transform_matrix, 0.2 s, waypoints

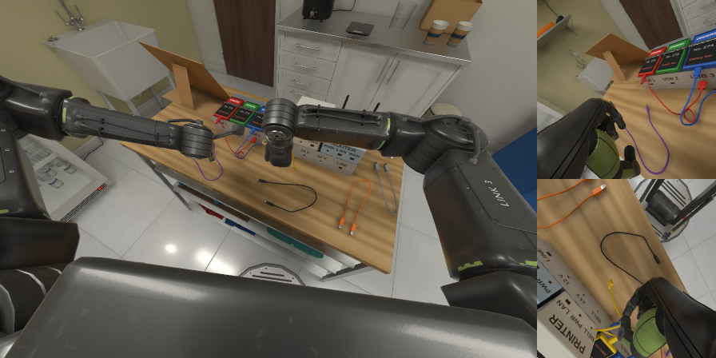R 497 3 177, 85 -3 -53, -53 0 -85, 0, tips 18 39 107, 19 50 109, 7 45 63, -10 43 55, -22 42 51. L 474 259 150, 14 10 -98, -84 -52 -18, 16, tips 17 -25 106, 17 -69 108, 6 -44 74, -10 -40 66, -22 -39 59. Base. Head 7 57. Camera 93 11 604, 54 7 -84, 12 -99 0
right matrix: -0.023 -0.530 0.848 0.497 -1.000 -0.005 -0.030 0.003 0.020 -0.848 -0.530 0.177; gripper: 0.000; thumb: 0.018 0.039 0.107; index: 0.019 0.050 0.109; middle: 0.007 0.045 0.063; ring: -0.010 0.043 0.055; little: -0.022 0.042 0.051
left matrix: 0.529 -0.836 0.145 0.474 -0.849 -0.519 0.100 0.259 -0.008 -0.175 -0.984 0.150; gripper: 0.016; thumb: 0.017 -0.025 0.106; index: 0.017 -0.069 0.108; middle: 0.006 -0.044 0.074; ring: -0.010 -0.040 0.066; little: -0.022 -0.039 0.059
base: 0.000 0.000 0.000
head: 0.122 0.991

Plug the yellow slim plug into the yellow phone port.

right matrix: -0.225 -0.653 0.723 0.497 -0.973 0.117 -0.198 -0.004 0.045 -0.748 -0.662 0.183; thumb: 0.019 0.054 0.098; index: 0.022 0.036 0.099; middle: 0.007 0.045 0.062; ring: -0.010 0.043 0.056; little: -0.022 0.042 0.050
left matrix: 0.347 -0.927 0.141 0.460 -0.931 -0.323 0.170 0.254 -0.112 -0.191 -0.975 0.143; little: -0.021 -0.039 0.059
